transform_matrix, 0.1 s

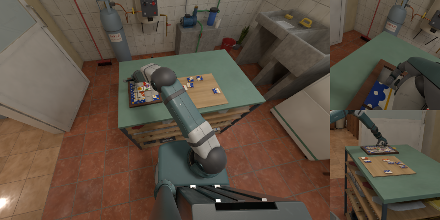R 661 435 19, -6 32 -95, 98 18 0, 32, tips 17 16 109, 16 81 114, 6 45 62. Base. Camera 7 172 723, 50 -1 -87, -2 -100 0
matrix: -0.171 0.984 -0.056 0.661 0.930 0.180 0.319 0.435 0.324 0.003 -0.946 0.019; gripper: 0.032; thumb: 0.017 0.016 0.109; index: 0.016 0.081 0.114; middle: 0.006 0.045 0.062
base: 0.000 0.000 0.000

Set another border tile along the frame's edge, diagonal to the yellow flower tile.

matrix: -0.171 0.984 -0.055 0.661 0.931 0.180 0.318 0.434 0.323 0.003 -0.946 0.020; gripper: 0.036; thumb: 0.016 0.011 0.112; index: 0.016 0.081 0.113; middle: 0.006 0.044 0.063
